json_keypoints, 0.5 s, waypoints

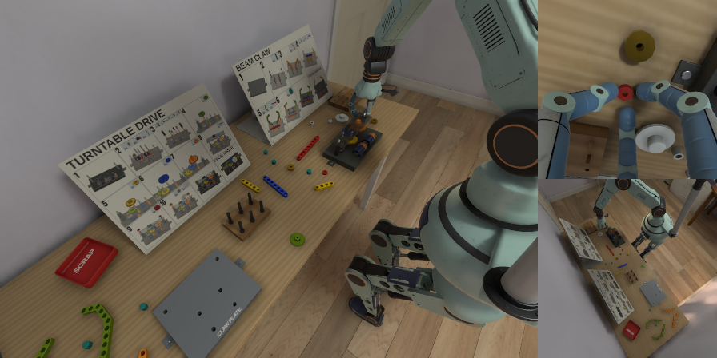R 389 -289 740, 0 0 -100, 28 96 0, 22, tips 0 -19 147, 17 10 147, -17 9 147. Base. Camera 95 562 1355, 46 -46 -76, -76 -65 -6
{"arm": {"points": [388.3, -288.5, 860.4, 382.7, -308.9, 740.4, 394.3, -268.2, 740.4], "thumb": [0.0, -19.3, 147.1], "index": [16.5, 9.6, 146.7], "middle": [-16.5, 9.5, 146.7]}, "base": [0.0, 0.0, 0.000]}

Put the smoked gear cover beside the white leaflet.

{"arm": {"points": [385.7, -277.3, 942.2, 381.9, -298.9, 822.2, 390.4, -256.0, 822.2], "thumb": [0.0, -18.6, 146.2], "index": [17.0, 10.3, 147.0], "middle": [-17.0, 9.3, 146.7]}, "base": [-0.1, 0.0, 0.000]}
